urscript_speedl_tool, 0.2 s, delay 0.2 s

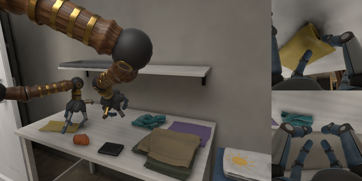R -111 384 1014, 21 74 64, -51 -47 71, 40, tips 0 -30 179, 30 0 179, 0 30 179, -30 0 179. L -418 510 1119, -15 99 3, 97 15 -19, 44, tips 0 32 179, 137 0 165, 0 -32 179, -146 0 158. Base. Camera 545, -1 25 97, 100 3 0

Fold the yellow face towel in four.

speedl(in_tool([0.000, 0.000, 0.000, 0.00, 0.00, 0.00]), a=5) # right
rq_move(202) # right
set_thumb([0.000, 0.000, 0.000]) # right
set_index([0.000, 0.000, 0.000]) # right
set_middle([0.000, 0.000, 0.000]) # right
set_ring([0.000, 0.000, 0.000]) # right
speedl(in_tool([0.001, -0.004, -0.005, -0.04, 0.00, 0.00]), a=5) # left
rq_move(197) # left
set_thumb([0.000, 0.000, 0.000]) # left
set_index([0.014, 0.000, -0.008]) # left
set_middle([0.000, 0.000, 0.000]) # left
set_ring([0.000, 0.000, 0.000]) # left
set_base([0.000, 0.000, 0.00])
